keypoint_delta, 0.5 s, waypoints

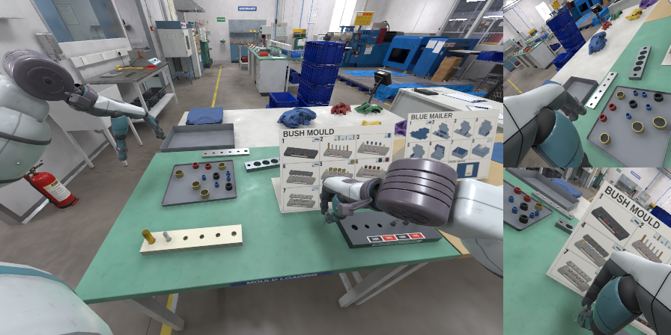R 224 418 294, 0 100 0, -8 0 100, 0, tips 22 44 153, 25 71 155, 9 55 79. L -360 294 478, 0 100 0, -43 0 -90, 119, tips 21 14 152, 30 -130 154, 6 -130 154. Base. Head 26 39. Camera 1375, 0 64 77, 100 0 0

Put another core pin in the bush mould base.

R648507510501500500501500500t502511497i502490497m500500500 L500500500500500500500500500
